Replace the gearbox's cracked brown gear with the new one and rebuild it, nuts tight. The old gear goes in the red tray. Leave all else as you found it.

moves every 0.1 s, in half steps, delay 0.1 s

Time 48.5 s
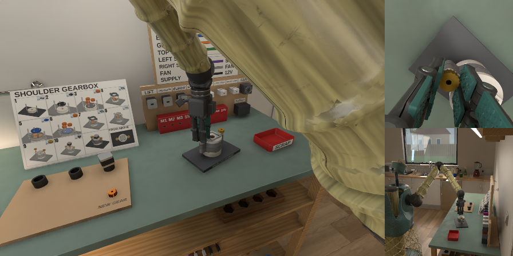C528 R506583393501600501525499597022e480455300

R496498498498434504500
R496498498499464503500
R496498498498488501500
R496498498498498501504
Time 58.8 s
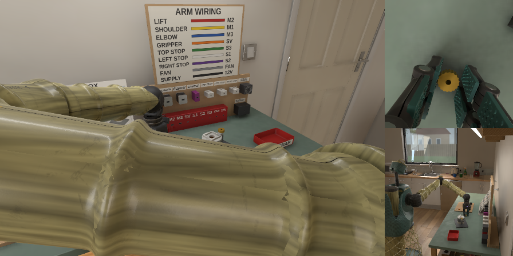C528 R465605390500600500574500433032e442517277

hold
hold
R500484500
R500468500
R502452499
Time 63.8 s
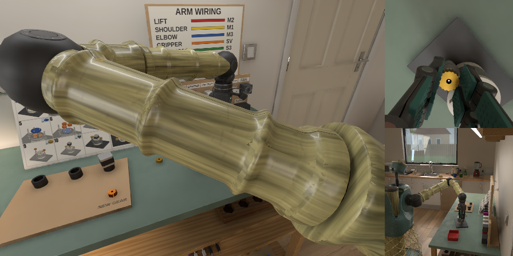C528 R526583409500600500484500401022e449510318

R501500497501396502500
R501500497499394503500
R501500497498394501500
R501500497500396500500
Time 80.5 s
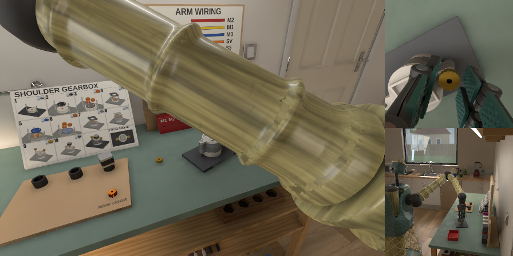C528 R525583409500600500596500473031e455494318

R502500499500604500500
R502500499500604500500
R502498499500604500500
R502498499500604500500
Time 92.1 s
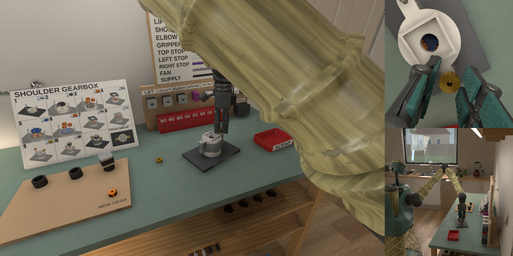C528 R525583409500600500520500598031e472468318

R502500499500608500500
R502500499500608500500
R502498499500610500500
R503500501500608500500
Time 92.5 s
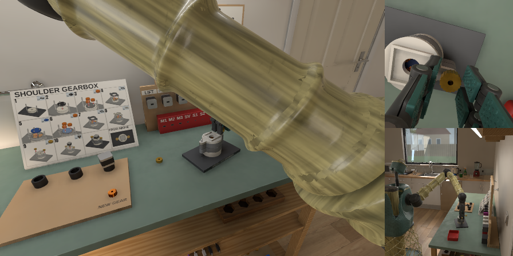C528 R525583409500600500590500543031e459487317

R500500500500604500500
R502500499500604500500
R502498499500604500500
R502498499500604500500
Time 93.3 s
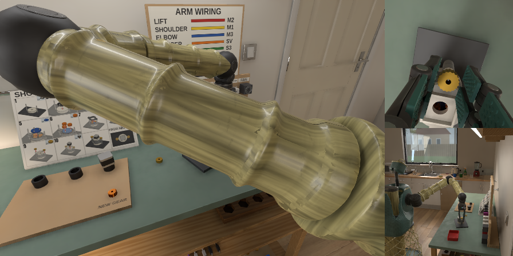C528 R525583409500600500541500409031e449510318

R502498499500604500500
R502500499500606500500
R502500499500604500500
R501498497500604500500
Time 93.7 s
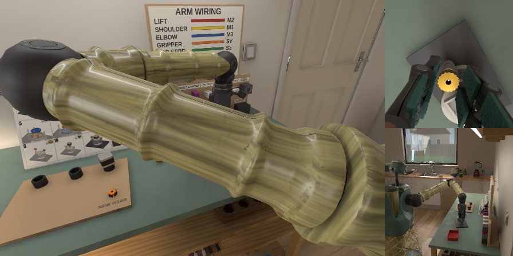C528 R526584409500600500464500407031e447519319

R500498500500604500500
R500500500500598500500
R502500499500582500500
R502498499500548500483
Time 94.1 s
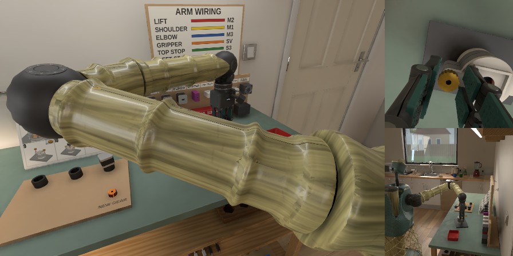C528 R525584409501600500410500456031e446526320

R502498499500496500500
R501500497501452502500
R501500497501420502500
R501500497500404500500
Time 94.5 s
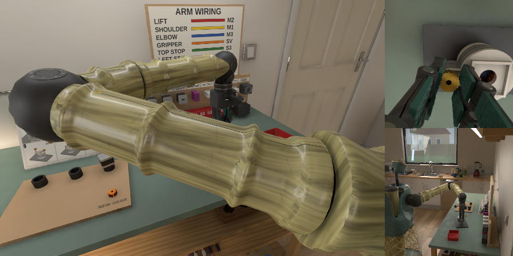C528 R525583409500600501416501446021e446523319

R501500497498398501500
R501500497498396501504
R501500497500396500500
R501500497500396500500
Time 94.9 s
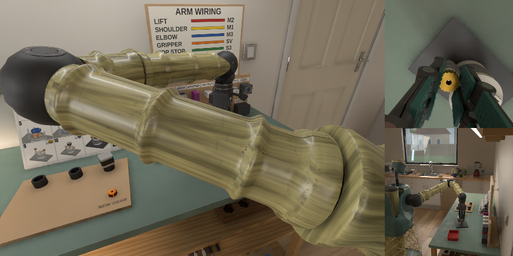C528 R526583409500600501476500403021e448515319

R499500498500398500500
R499500498498398501500
R499500498498396501500
R501500497500396500500
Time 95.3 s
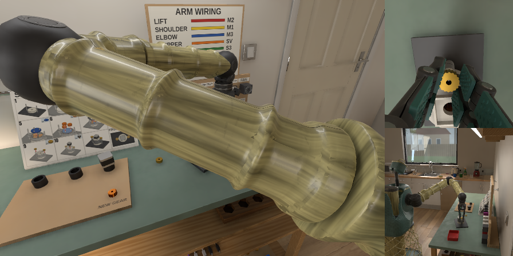C528 R526583409500600500542500409021e450508318

R499500498500398500500
R499500498498398501500
R498500497498398501500
R498500497499398503500
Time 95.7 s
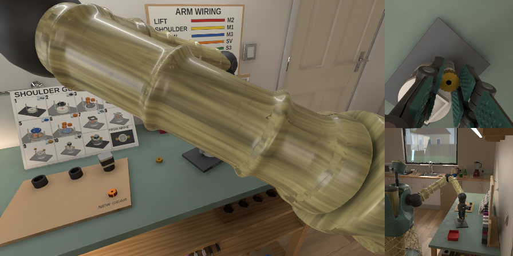C528 R526583409500600500596500473021e455495318

R498500497499398503500
R498500497498398501500
R499498498500396500500
R499498498498398501500
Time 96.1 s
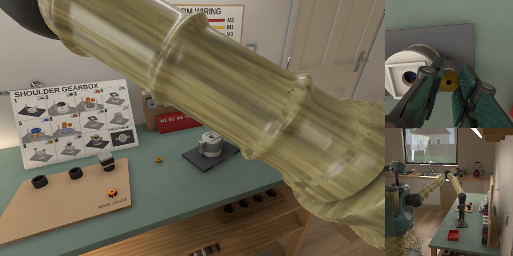C528 R526583409500600500588500548021e462483318

R498498497498398501500
R498498497499404503500
R498496497501422502500
R498496497500446500500
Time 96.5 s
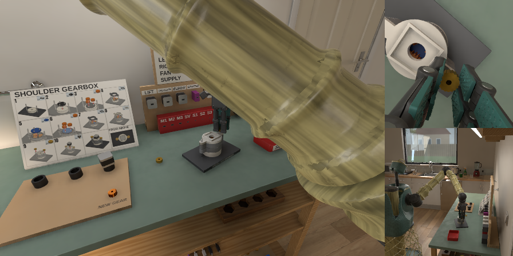C528 R526583409500600500540500592021e468473318

R498498497498474501500
hold
hold
R498478497500500500500
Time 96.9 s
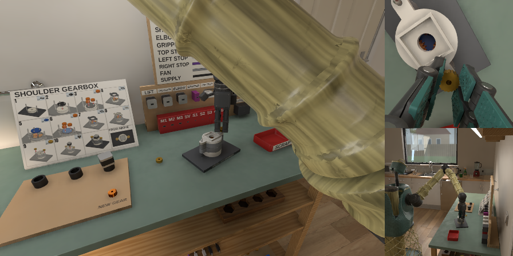C528 R526583409500600500517500599021e472468319

R502458499500498500500
R522448513500488500500
R545454531500476500500
R565474549498464501500
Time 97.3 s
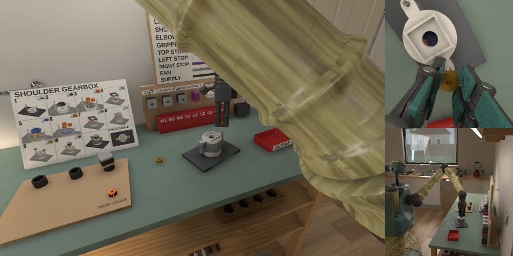C528 R529574411500600500510500600021e476464319

R576496557500458500500
R574520553502458499500
R564540543502464499500
R536566525502480499500
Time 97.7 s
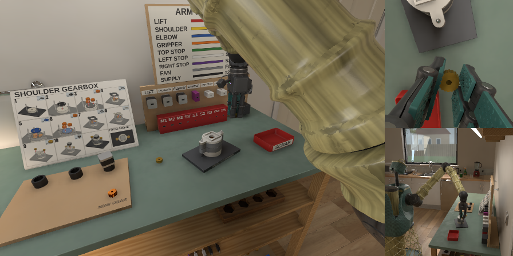C528 R542574421500600499483501599021e487459332

R511588507502494499500
R499594498
R498586497
R501568497
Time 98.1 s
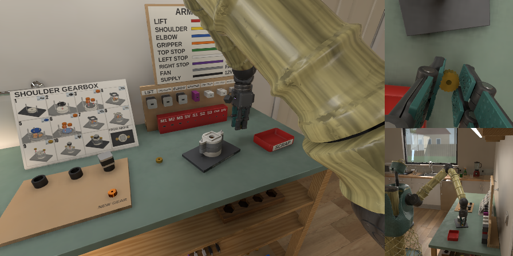C528 R547594425501600499474501597021e493465348

R501548497
R500530496
R498518497
R501510497
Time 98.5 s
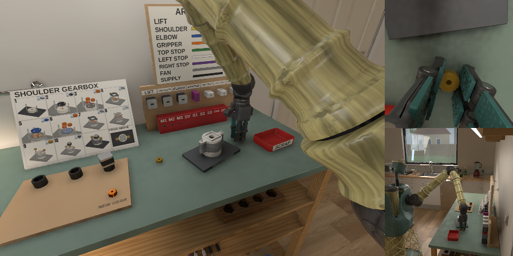C528 R547604425500600500474500597021e494467352

R502506499500500500511
hold
hold
hold
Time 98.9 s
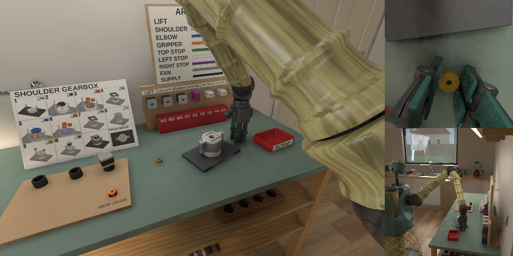C528 R547605424500600500474500597032e494468353

hold
hold
hold
R500482500
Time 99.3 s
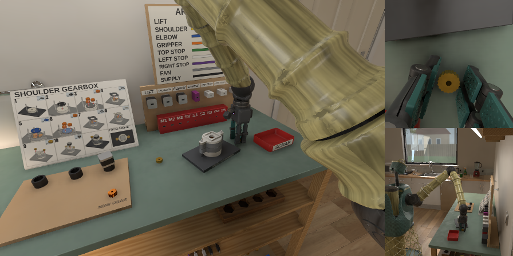C528 R547605424500600500474500597032e494468353

R500464500
R501442497
R502428496
R501416497
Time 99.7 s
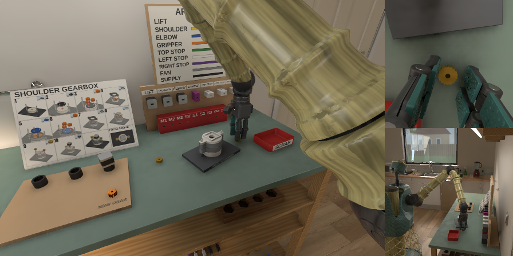C528 R547596425500600500474500597032e492464346

R497416495500498500530
R482430485500492500500
R465450472498486501500
R442476458498478501500
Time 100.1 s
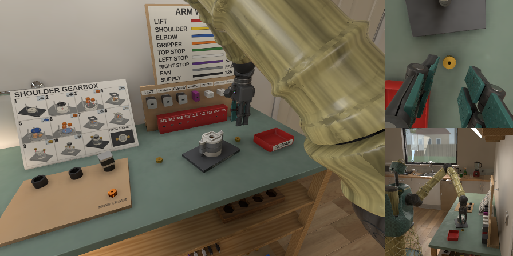C528 R544580422500600500471500596058e490459335

R424492443500472500500
R417496436500468500500
R417496436500468500500
R428500443500472500500
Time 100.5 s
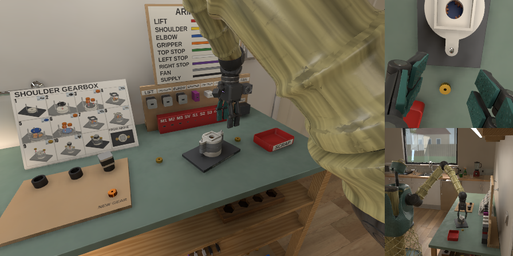C528 R530578412500600500454500589062e486455322

R439500453498476501500
R457502468498482501500
R476506480498490501500
R490510492
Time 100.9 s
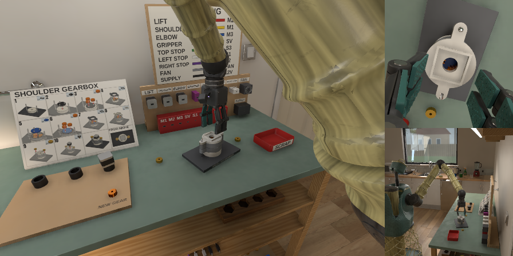C528 R516579401501600500437500578062e484453309

R496508498
R499504498
hold
hold
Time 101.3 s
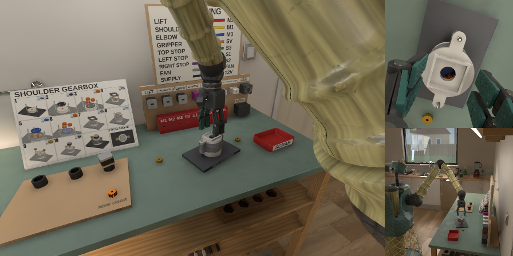C528 R515580401500600500437501578062e484453309

hold
R504508500
R509514499
R507520500
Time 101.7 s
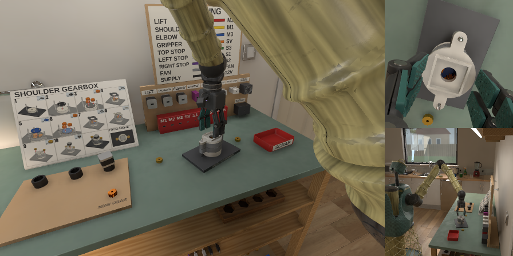C528 R516582401500600499437501578062e484453310

R503520501
R500516500
R499510498
hold
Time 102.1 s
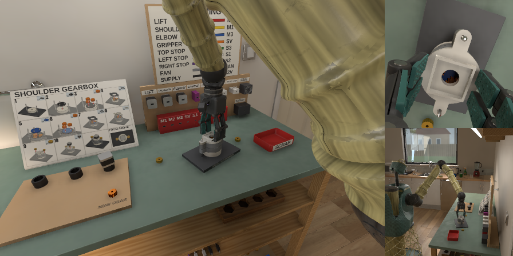C528 R517585401500600499437501578062e484454313

hold
R500498500500500500474
hold
hold
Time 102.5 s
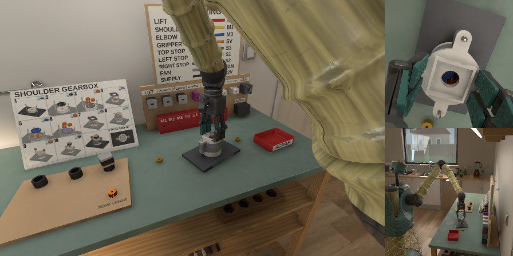C528 R516585401500600500437500578048e484454313

hold
hold
hold
R502476496
R497452499
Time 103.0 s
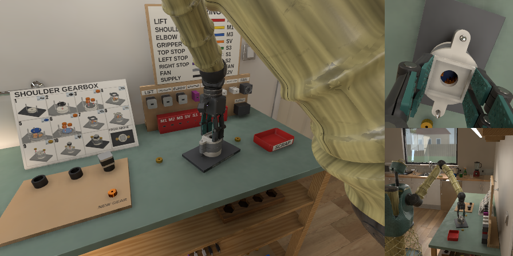C528 R516584401500600499437501578048e484453312

R473442509
R446452523
R422474533
R407492540
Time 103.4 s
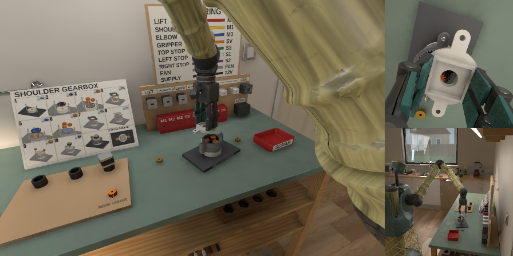C528 R508574404501600500437501578048e482454307

R406498541501500502500
R407504540
R416520535
R432540530
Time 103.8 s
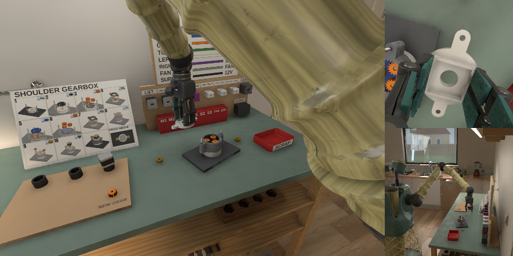C528 R486576414501600499437501578048e474463309

R459566518
R487582506
R502586499
R503578498
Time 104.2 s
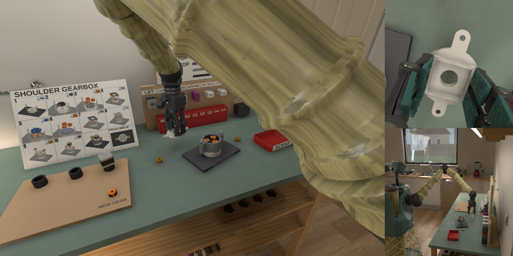C528 R481592417501600499437501578048e470470317

R501560497
R501542497
R502524496
R502516496
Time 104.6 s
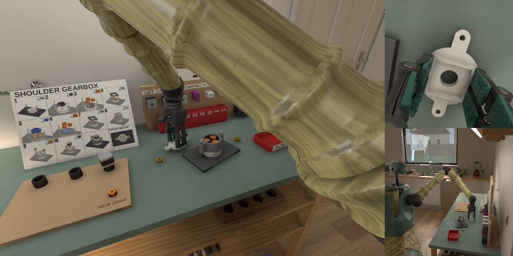C528 R481603416500600500437500578048e469474321

R502510499
R500506500500500500514
R500502500
hold
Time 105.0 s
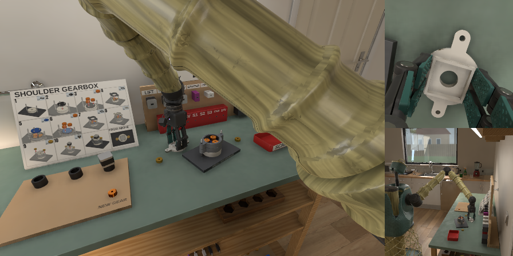C528 R481604416501600499437501578062e468475322

hold
hold
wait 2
R502482499
R502464499
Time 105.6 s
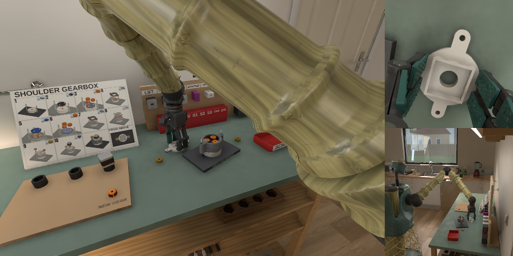C528 R481604416500600500437501578062e469474321

R502444499
R499432498
R500422500
R505420497500500500529
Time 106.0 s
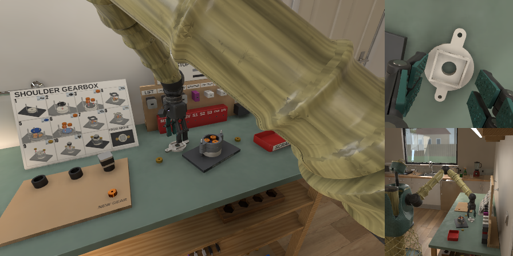C528 R481591416500600500437500578062e470469315

R529432487
R555450476
R576472468
R587492461
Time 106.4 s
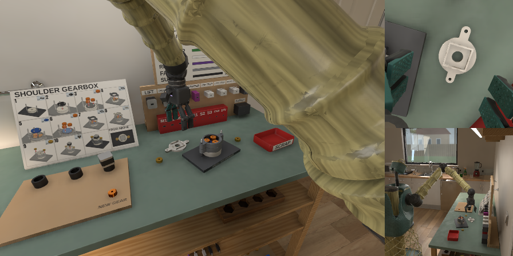C528 R489578413500600500437500578091e476461310

R590500459
R591500461
R579500464
R562500472
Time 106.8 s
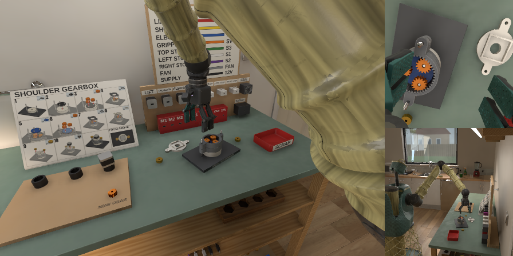C528 R508578405499600500437499578091e483454308

R542504481
R526508489
R513508494
R505508497
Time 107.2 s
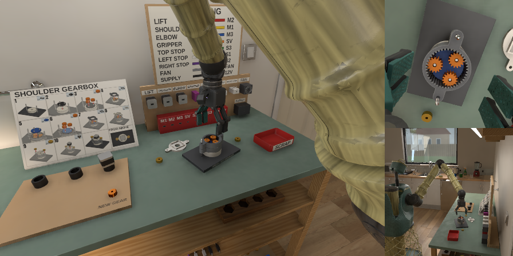C528 R516579401499600500437500578091e485452309

hold
hold
hold
R499526498
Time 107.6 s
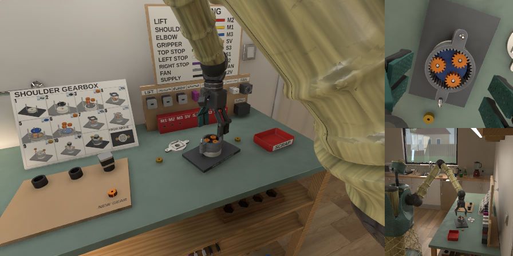C528 R517580401500600500437500578091e485452310

R499550498
R500554500
R500544500
R501528497
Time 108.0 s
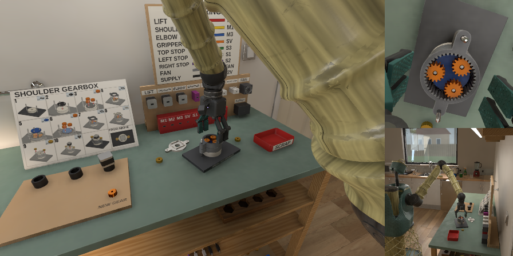C528 R516590401500600499437501578091e484455317

R501514497
hold
hold
R502500499500500500472
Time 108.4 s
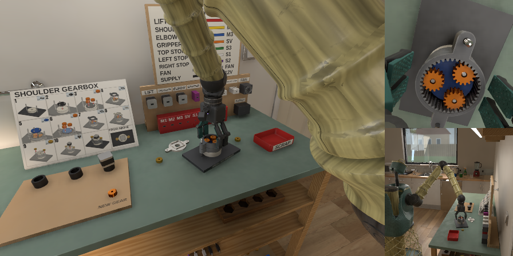C528 R516593401500600500437500578091e484455318

hold
hold
hold
hold
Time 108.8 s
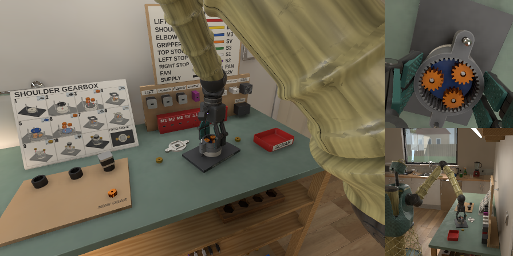C528 R516593401500600500437500578073e484455318

hold
R502484496
R503466498
R501444497
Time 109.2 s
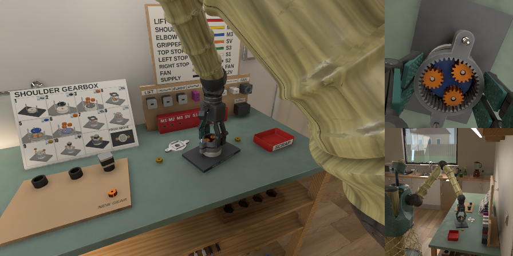C528 R516591401500600500437500578073e484455317

R499434494
R478438476
R454450455
R436470441
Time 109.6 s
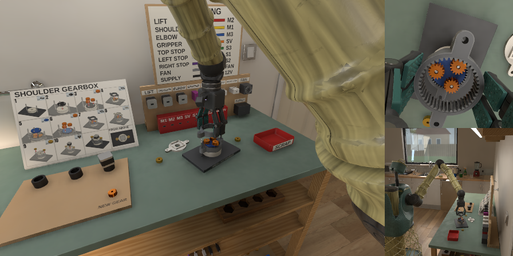C528 R513578398500600500437500578073e484452307

R426490432
R424500429
R421500428
R424504429
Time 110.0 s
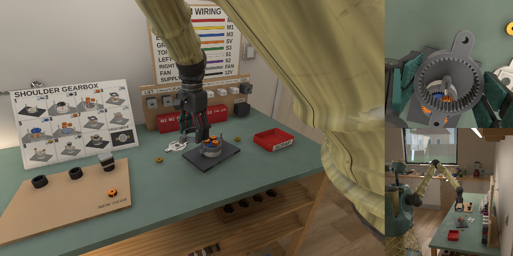C528 R495576381501600500437500578073e478455281

R429516433
R445548447
R462576465
R482592485e468532529
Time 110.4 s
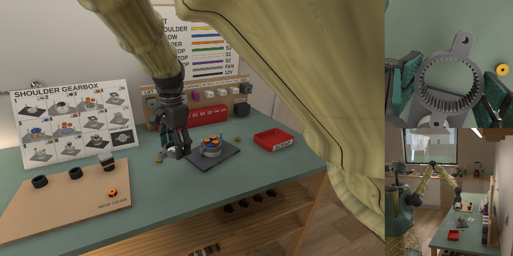C528 R483586370501600500437501578073e473460272

R495592496
R502578499
R502556499
R501534497
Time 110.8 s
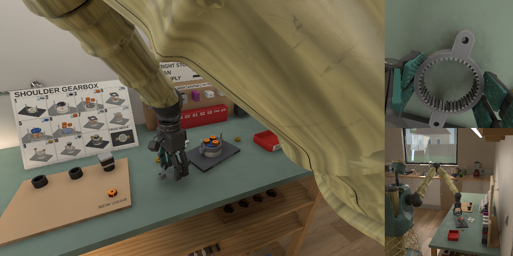C528 R482603369500600499437501577073e468466281

R502520499
R502512499
R502506499500500500519
R500502500
